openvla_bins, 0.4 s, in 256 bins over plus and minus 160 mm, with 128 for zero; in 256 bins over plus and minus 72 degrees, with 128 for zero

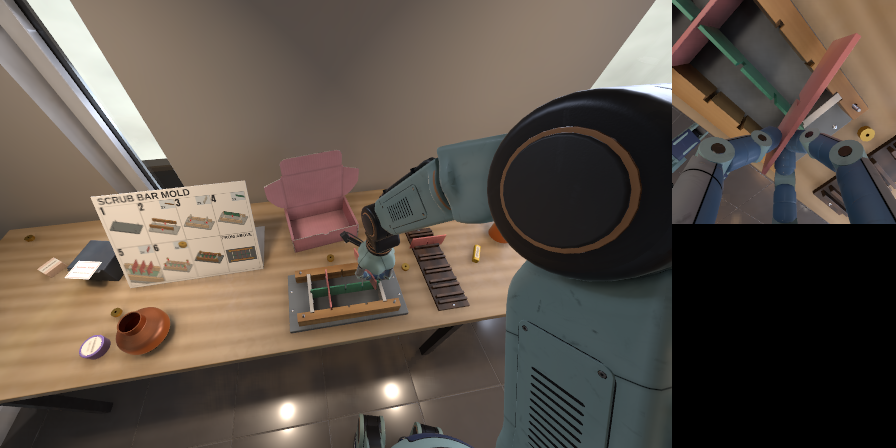R 100 139 689, 1 59 80, 89 -37 26, 2, tips 0 -11 147, 6 5 146, -7 5 146. Base. Head 8 50. Camera 746, 0 -64 -77

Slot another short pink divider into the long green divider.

83 147 113 129 144 146 0 128 128 128 128 128 128 128 128 128 128 128 128 128 128
